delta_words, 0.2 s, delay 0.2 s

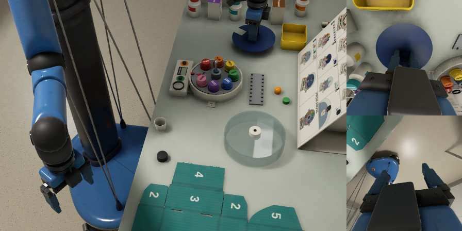R -297 969 624, 0 100 0, -66 0 -75, 94. L 229 1064 1317, 0 100 0, -35 0 -94, 27. Base. Camera 1113, -4 75 66, 100 5 0

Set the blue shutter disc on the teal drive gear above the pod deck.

R right 0 L left 15 up 80 near 20 ccw 8 close 7 B500500500
